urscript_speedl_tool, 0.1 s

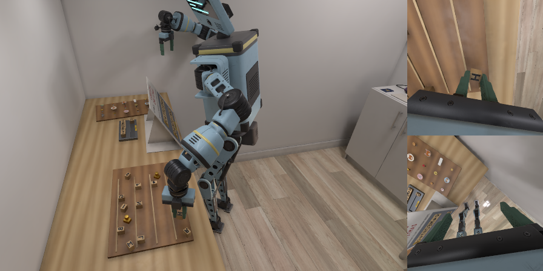R -229 493 1729, 0 100 0, 40 0 92, 110. L -72 789 641, 0 100 0, 99 0 -13, 24. Base. Camera 849, 1 56 83, 100 -2 0

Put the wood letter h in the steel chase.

speedl(in_tool([0.000, 0.000, 0.000, 0.00, 0.00, 0.00]), a=5) # right
rq_move(0) # right
speedl(in_tool([0.139, -0.135, -0.039, 0.00, 0.00, 0.00]), a=5) # left
rq_move(213) # left
set_base([0.000, 0.000, 0.00])
